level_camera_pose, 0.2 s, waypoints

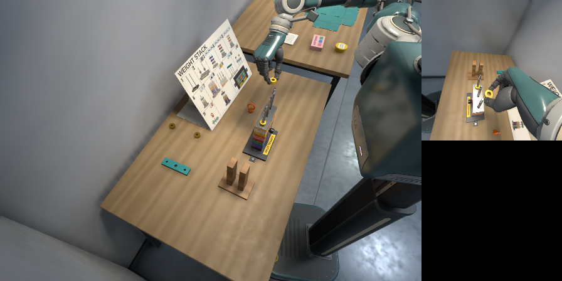R 180 555 623, 20 94 -29, -81 -1 -58, 8, tips 16 30 125, 16 61 126, 7 44 66, -10 42 59, -22 41 53. Base. Camera 868, -3 82 57, 100 4 0
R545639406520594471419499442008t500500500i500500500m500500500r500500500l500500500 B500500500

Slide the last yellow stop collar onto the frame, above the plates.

R545639406520594471419500442000t501506499i501494499r500501499l500501500 B495512476
